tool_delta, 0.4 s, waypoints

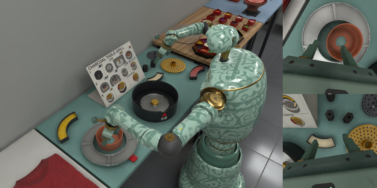R 117 989 1460, -35 92 16, 43 0 90, 72. L -172 1022 806, -28 95 12, 26 -5 97, 66. Base. Camera 1130, 0 67 74, 100 0 0

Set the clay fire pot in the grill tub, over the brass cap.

R500500500 L496499510500500500472 B500500500
